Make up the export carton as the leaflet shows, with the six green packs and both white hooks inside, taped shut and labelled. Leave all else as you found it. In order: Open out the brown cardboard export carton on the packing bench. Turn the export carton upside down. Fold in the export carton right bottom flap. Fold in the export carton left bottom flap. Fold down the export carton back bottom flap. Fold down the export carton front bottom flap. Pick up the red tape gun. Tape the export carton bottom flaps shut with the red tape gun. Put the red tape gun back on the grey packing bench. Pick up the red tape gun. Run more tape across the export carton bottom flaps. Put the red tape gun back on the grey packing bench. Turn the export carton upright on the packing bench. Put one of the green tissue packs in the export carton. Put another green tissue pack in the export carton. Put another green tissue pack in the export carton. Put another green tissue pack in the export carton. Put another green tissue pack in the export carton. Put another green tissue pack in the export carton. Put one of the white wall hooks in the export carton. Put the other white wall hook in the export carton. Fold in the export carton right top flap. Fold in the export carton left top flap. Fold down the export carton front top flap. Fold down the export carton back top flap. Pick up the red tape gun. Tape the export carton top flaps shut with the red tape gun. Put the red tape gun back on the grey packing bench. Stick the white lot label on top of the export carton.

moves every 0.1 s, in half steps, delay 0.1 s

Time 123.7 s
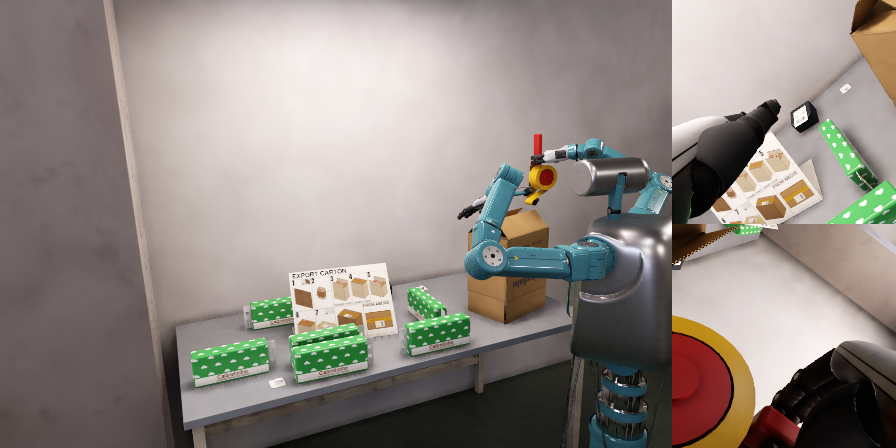C513 R716549739476515596403500475016t514529624i523560626m507561626e807578679 L612593610496600508538509408030t555396574i527356597m504347602e590599543

hold
hold
hold
hold
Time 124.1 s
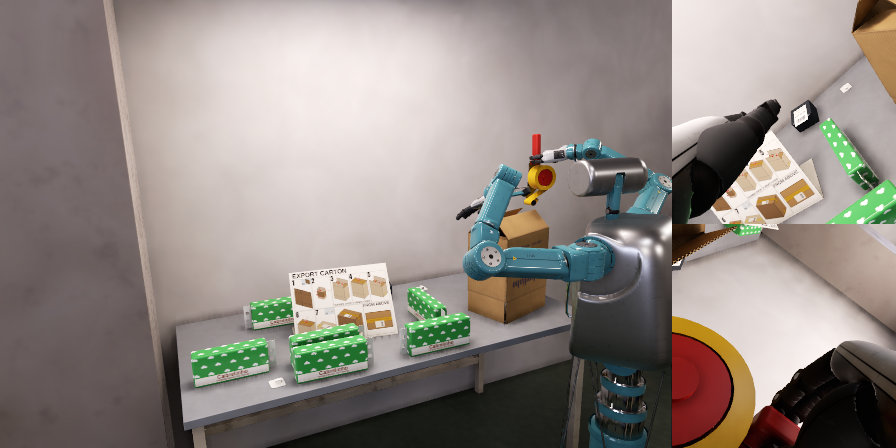C513 R715549739476515596403500475016t514529624i523560626m507561626e806578679 L611594610497600508538509408030t555396574i527356597m504347602e590599543

hold
R504496500
R515492506502502500500
R530484516502506502500e509504493
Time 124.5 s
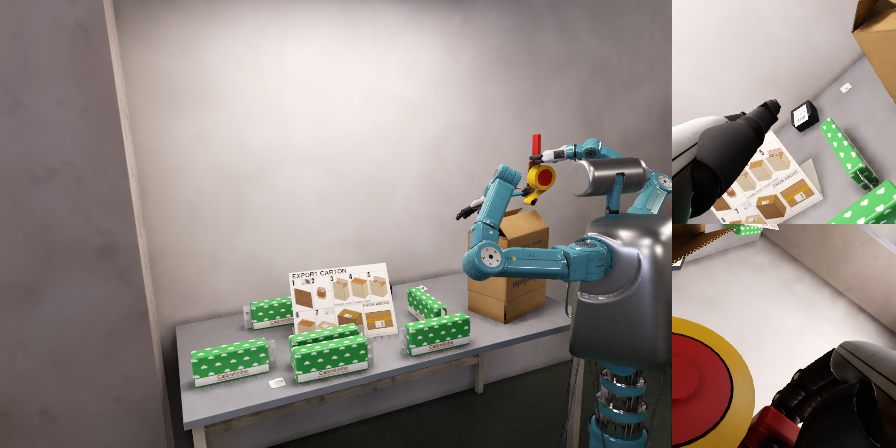C513 R716549740476515596403500475016t514529624i523560626m507561626e806578679 L611594610497600508538509408030t555396574i527356597m504347602e590599543

R550476524501508506500e514506487
R569468530503510508500t500523492m499490495e518510484
R584468536503514508500e520516482
R592470537503514508500e520518482
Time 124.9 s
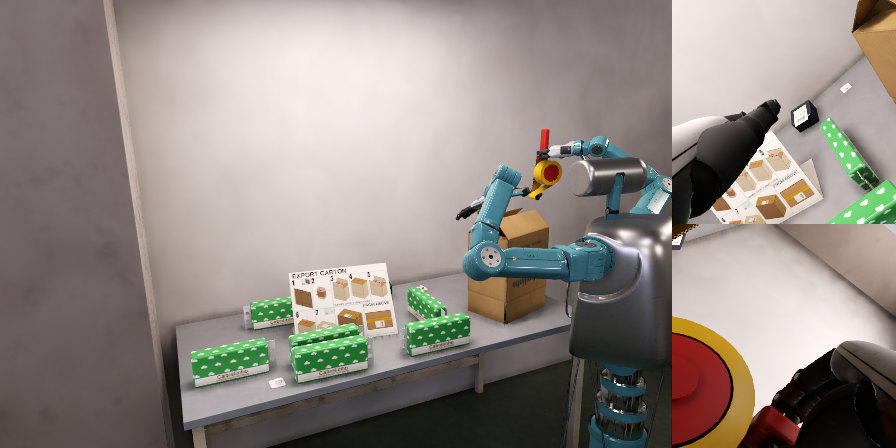C513 R728544746481512597402495482016t514529624i523560626m506560625e809580677 L611594610497600508538509408030t555396574i527356597m504347602e590599543

R598474537503514510500e522520480
R599476533505514513500e520522484
R593482529503512510500e518522486
R584490526501510510500e513520489
